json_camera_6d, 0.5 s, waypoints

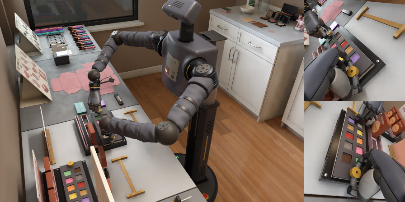R -310 70 1627, -1 82 57, 11 56 -82, 11, tips 16 29 106, 18 65 107, 6 44 63, -10 42 57, -21 41 51. L -207 203 1433, -1 83 56, 18 55 -81, 11, tips 18 -29 106, 17 -65 108, 6 -44 63, -10 -41 57, -22 -41 51. Base. Camera 1019, 1 -83 -56
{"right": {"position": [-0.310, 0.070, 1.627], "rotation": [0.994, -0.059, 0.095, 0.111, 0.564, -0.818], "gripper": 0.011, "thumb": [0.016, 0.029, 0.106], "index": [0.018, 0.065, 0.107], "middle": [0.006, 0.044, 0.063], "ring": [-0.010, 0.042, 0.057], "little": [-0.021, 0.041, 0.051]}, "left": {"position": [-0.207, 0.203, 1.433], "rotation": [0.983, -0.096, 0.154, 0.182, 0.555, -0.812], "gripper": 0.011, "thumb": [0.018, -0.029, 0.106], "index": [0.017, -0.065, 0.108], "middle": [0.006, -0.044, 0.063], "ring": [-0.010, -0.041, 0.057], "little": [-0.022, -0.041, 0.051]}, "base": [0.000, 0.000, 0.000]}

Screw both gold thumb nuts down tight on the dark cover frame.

{"right": {"position": [-0.307, 0.070, 1.628], "rotation": [0.886, 0.266, -0.380, -0.463, 0.496, -0.734], "gripper": 0.000, "thumb": [0.018, 0.035, 0.104], "index": [0.019, 0.059, 0.105], "middle": [0.006, 0.044, 0.063], "ring": [-0.011, 0.042, 0.056], "little": [-0.021, 0.041, 0.051]}, "left": {"position": [-0.206, 0.202, 1.435], "rotation": [0.914, 0.234, -0.332, -0.406, 0.515, -0.755], "gripper": 0.000, "thumb": [0.017, -0.035, 0.104], "index": [0.019, -0.059, 0.105], "middle": [0.006, -0.044, 0.063], "ring": [-0.011, -0.043, 0.056], "little": [-0.022, -0.042, 0.051]}, "base": [0.000, 0.000, 0.000]}
